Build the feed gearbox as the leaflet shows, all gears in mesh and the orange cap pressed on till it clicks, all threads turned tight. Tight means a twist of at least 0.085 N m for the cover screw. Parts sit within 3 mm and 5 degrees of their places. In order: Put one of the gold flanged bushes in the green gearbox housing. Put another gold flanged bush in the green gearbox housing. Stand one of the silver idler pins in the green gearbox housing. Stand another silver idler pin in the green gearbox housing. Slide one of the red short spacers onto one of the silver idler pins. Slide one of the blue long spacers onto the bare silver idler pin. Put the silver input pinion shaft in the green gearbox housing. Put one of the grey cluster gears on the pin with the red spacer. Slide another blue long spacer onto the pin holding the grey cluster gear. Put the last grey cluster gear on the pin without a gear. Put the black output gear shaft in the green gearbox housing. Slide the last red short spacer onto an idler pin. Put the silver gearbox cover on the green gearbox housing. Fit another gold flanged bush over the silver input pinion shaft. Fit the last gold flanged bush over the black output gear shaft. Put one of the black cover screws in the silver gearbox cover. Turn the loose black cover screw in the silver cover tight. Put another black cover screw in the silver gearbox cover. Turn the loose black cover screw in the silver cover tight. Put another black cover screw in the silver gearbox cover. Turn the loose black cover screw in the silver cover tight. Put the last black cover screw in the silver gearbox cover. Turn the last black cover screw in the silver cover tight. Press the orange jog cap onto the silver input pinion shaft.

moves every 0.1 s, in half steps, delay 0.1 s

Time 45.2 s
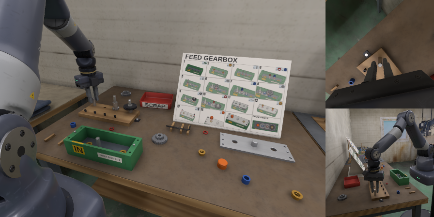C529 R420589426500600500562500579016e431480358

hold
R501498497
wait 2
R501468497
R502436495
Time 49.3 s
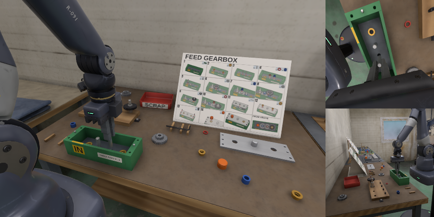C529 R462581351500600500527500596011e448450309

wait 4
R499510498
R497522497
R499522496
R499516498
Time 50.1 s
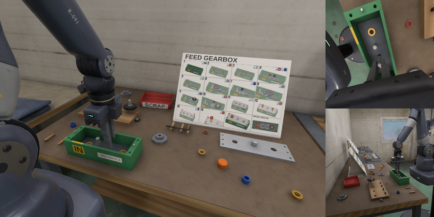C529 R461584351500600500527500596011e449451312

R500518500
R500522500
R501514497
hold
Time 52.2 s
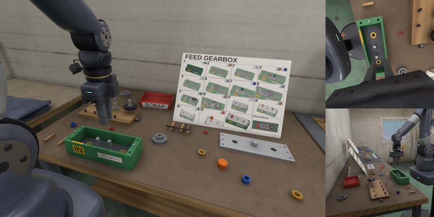C529 R459568357500600501509499600027e444448299

R481532575500436500500
R480544573502436499500
R481556571500438500500
R484562566501442502500
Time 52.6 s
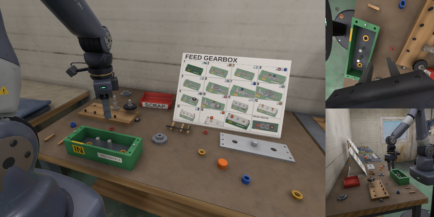C529 R455574373500600500461501592041e446452317

R486560550503456501500
R491552533502470499500
R495538517502484499500
R498526507501494502500
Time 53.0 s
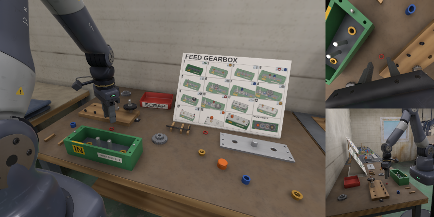C529 R451587385500600499432501573041e446460335

R500516500501498502500
R502510499
R501506497
hold
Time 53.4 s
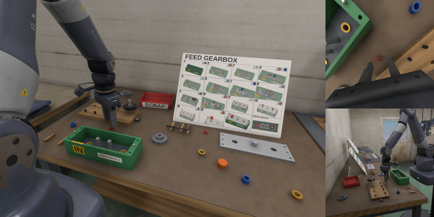C529 R451592386500600500430500571041e447462338

hold
hold
hold
R502512499
R501524497
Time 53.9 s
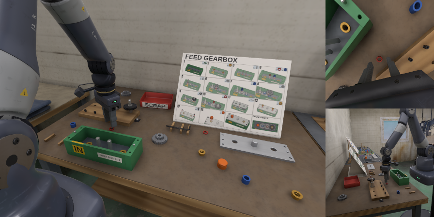C529 R451592386500600500430500571041e447463339

R501528497
R501526497
hold
R502504499
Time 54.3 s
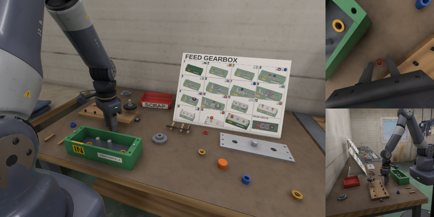C529 R451599385500600500430500571041e448466343

hold
R501498497500500500460
hold
hold
R500500500
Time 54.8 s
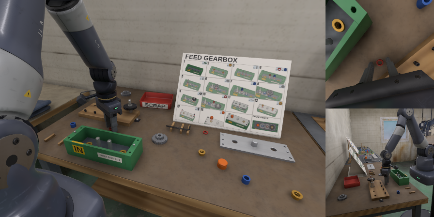C529 R451598385500600500430500571032e448466343

hold
hold
hold
hold
R501468497
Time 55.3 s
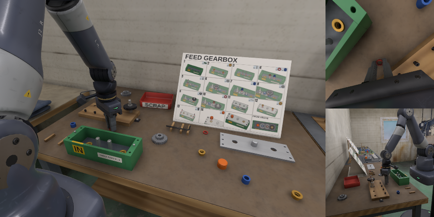C529 R451598385500600500430500571019e448466343

R500434496502502499500
R501416478500518500500
R499418458498538501500
R499436441500554500500
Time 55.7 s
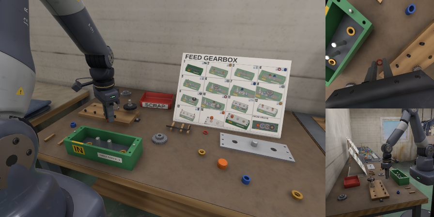C529 R451584383500600500437500578019e447459333

R498456430500566500500
R498474426498570501500
R498486424498572501500
R499496428500568500500
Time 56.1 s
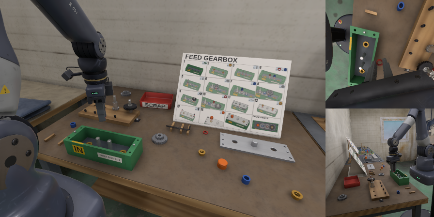C529 R451576368500600500482500598019e445452316

R499504434500564500500
R499512451500548500500
R500516470500528500500
R501516485498512501500
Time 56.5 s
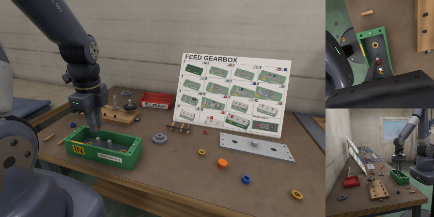C529 R451577355500600500524500597019e444449306

R500512496
R500506500
R500502500
hold
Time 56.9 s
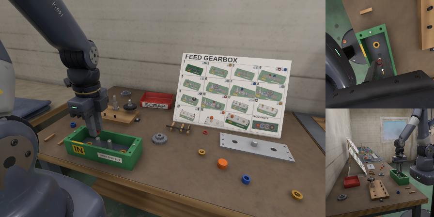C529 R451579354500600500526500596019e444450308

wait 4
R502514499
R502528499
R500528500
R500522500
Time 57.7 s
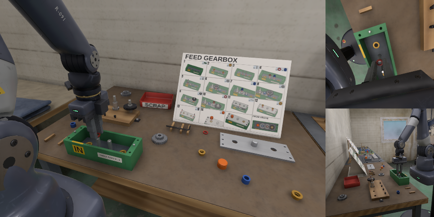C529 R451583354500600500526500596019e445451312

R500528500
R502540499
R502542499
R501536497
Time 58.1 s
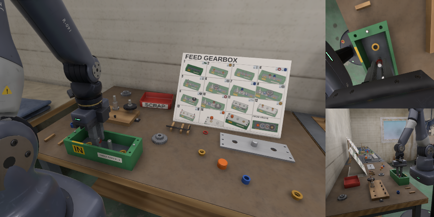C529 R451589354500600500526500596019e446453320

R499520498
R500506500
hold
hold
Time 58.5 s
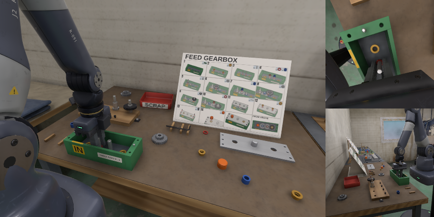C529 R451594354500600500526500596019e447456326

R502502499500502500511
hold
hold
R500498500
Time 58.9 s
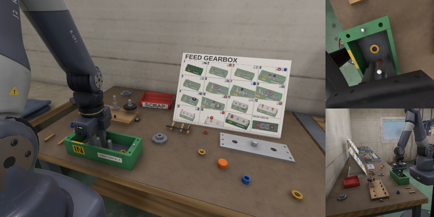C529 R451595354500600500527500596030e447456326

hold
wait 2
R501466497
R501430497
R499410498
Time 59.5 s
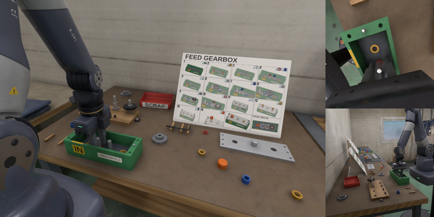C529 R451592354500600499527501596030e447454323

R495410504
R476424522
R454450543500498500510
R433480561
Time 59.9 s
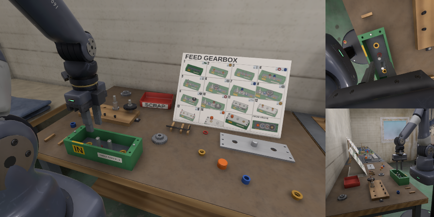C529 R449573356500600500527500596030e443449303

R424502571
R421518574
R422528572
R423538569
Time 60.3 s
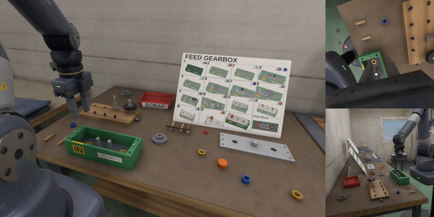C529 R433572370501600500526500596040e439451313

R429548567
R439554559
R451556546
R470548528
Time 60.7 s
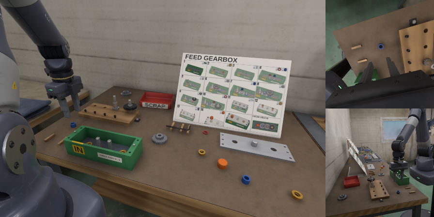C529 R417582384501600499526500596040e431459331

R486536514
R497522503
R500514500
hold
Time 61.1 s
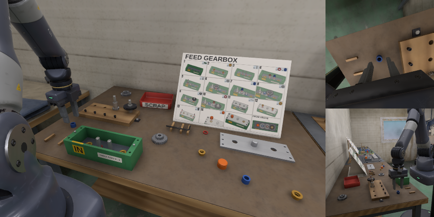C529 R412591389501600500526500596040e427464339

hold
hold
hold
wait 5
R503512497
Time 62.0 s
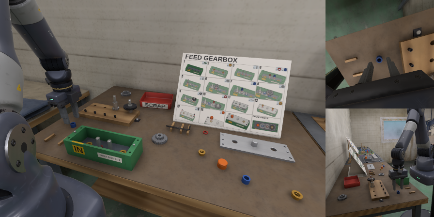C529 R412591389500600500526500596040e427464340

R502526495
R500530496
R501524497
R501514497
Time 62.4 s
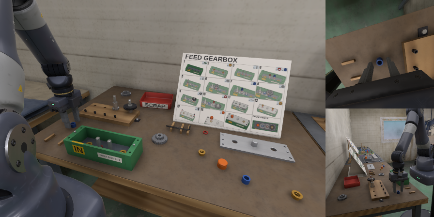C529 R412597388500600500526500596040e426467343

hold
hold
R501498497501500502460
hold
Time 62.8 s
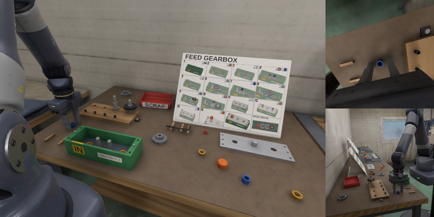C529 R412598388500600500526500596038e426468344

hold
hold
hold
hold
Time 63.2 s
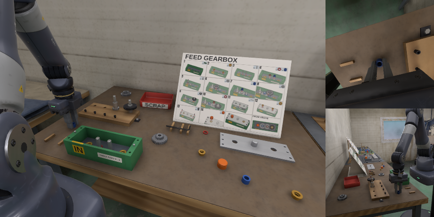C529 R412598388500600500526500596018e426468344

hold
R502498499
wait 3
R501466497
R505432496
R518414485
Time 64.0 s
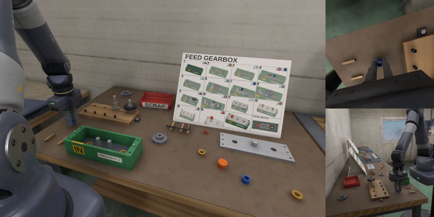C529 R412593388500600500526500596018e426466342

R535414472
R556426456
R571446444
R582462438
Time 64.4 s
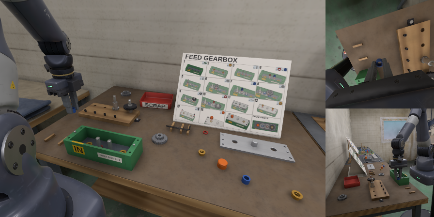C529 R421576381499600500526500596018e433456326

R585472435
R588482433
R588490433
R588500433
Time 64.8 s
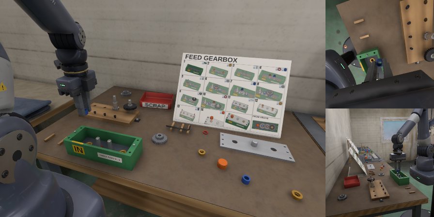C529 R440570367499600501526500596018e441450310

R586508434
R577518442499500496500
R564528453
R542530470499500498500
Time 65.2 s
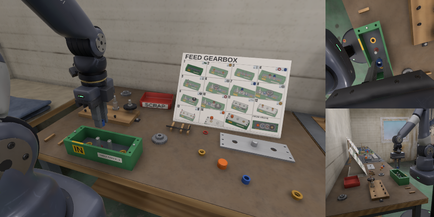C529 R457573354500600500526500596018e444449301

R522526485
R509520495
R503514497
R502508499
